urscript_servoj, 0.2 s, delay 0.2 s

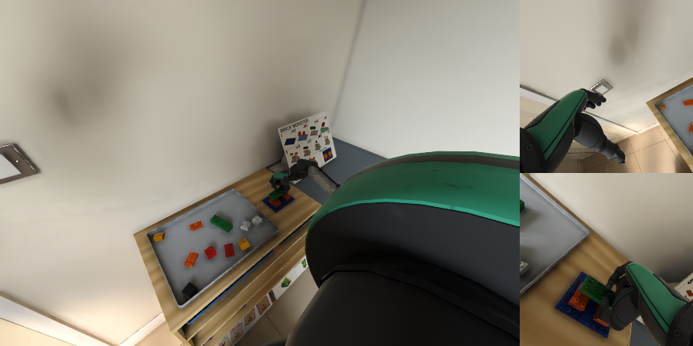R joints 3 43 16 69 60 -53 -31, 443 -573 54, 1 1 -100, 100 -3 1, 8, tips 17 31 107, 18 62 108, 6 45 64, -10 42 57, -22 42 52. L joints 87 22 -46 98 51 -115 51, 494 72 521, 1 1 -100, -100 0 -1, 96, tips 15 12 123, 21 -106 124, 4 -106 125, -13 -107 122, -28 -104 102. Torso joints 372. Base. Head -45 37. Camera 72 -62 644, 55 -57 -61, -71 -70 2
servoj([0.0530, 0.7543, 0.2801, 1.1983, 1.0394, -0.9260, -0.5452]) # right
rq_move(234) # right
set_thumb([0.017, 0.031, 0.107]) # right
set_index([0.018, 0.062, 0.108]) # right
set_middle([0.006, 0.045, 0.064]) # right
set_ring([-0.010, 0.042, 0.057]) # right
set_little([-0.022, 0.042, 0.052]) # right
servoj([1.5160, 0.3883, -0.8111, 1.7107, 0.8951, -2.0017, 0.8985]) # left
rq_move(0) # left
set_thumb([0.015, 0.012, 0.123]) # left
set_index([0.021, -0.106, 0.124]) # left
set_middle([0.004, -0.106, 0.125]) # left
set_ring([-0.013, -0.107, 0.122]) # left
set_little([-0.028, -0.104, 0.102]) # left
set_torso([0.372])
set_base([0.000, 0.000, 0.0000])
set_head([-0.7888, 0.6418])

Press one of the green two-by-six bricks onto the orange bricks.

servoj([0.0272, 0.7381, 0.2952, 1.2040, 1.0331, -0.8925, -0.5406]) # right
rq_move(255) # right
set_thumb([0.017, 0.035, 0.105]) # right
set_index([0.019, 0.058, 0.106]) # right
set_base([0.000, 0.000, -0.0002])
